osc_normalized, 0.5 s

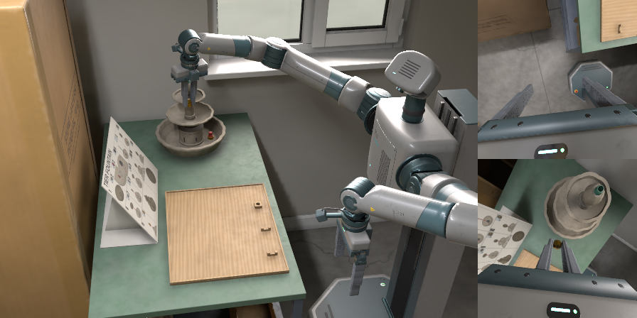R 719 -472 285, 6 -12 -99, -90 -43 0, 21. L 346 391 233, 0 0 -100, 0 -100 0, 128. Base. Camera 757 1366 1321, -10 -81 -58, -99 12 0

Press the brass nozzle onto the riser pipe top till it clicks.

[-0.046, -0.530, 0.240, 0.005, 0.001, 0.174, 1.00, 0.000, 0.000, 0.000, 0.000, 0.000, 0.000, -1.00, 0.000, 0.000, 0.000]
